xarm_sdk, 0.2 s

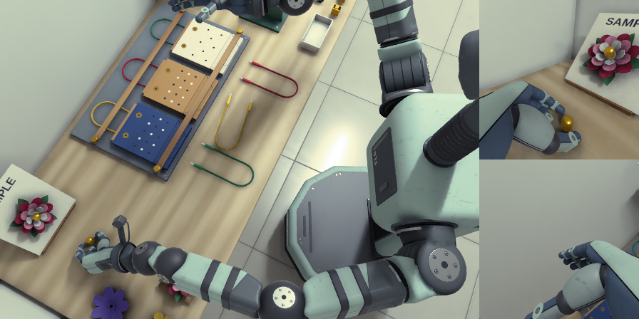R 549 -213 361, 79 61 9, 60 -73 -32, 81, tips 13 -10 103, 18 89 104, 3 90 105, -11 90 102. L 792 165 1, 51 -58 -64, -75 -66 0, 19, tips 12 -17 104, 13 -61 105, 5 -36 62, -8 -34 55. Base. Camera 434 296 945, 1 -35 -94, -100 -3 0
right.set_servo_cartesian([549.2, -213.2, 361.2, -73.7, -70.5, -68.0])
right.set_gripper_position(850)
right.move_thumb(12.5, -10.3, 103.3)
right.move_index(17.8, 89.0, 104.3)
right.move_middle(3.3, 89.6, 105.3)
right.move_ring(-10.6, 89.9, 102.2)
left.set_servo_cartesian([792.2, 165.1, 1.1, -179.6, -50.3, -49.1])
left.set_gripper_position(205)
left.move_thumb(12.3, -16.6, 104.4)
left.move_index(12.7, -61.2, 105.2)
left.move_middle(5.4, -36.3, 62.1)
left.move_ring(-8.4, -34.0, 55.3)
base.move(0.0, 0.0, 0.0)

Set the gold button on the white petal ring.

right.set_servo_cartesian([549.2, -213.5, 361.1, -73.7, -70.5, -68.0])
left.set_servo_cartesian([791.5, 165.0, 1.0, -179.5, -50.3, -49.1])
left.set_gripper_position(211)
left.move_thumb(13.0, -16.9, 104.4)
left.move_index(12.8, -61.6, 105.3)
left.move_middle(5.4, -36.2, 61.8)
left.move_ring(-8.3, -34.0, 55.0)
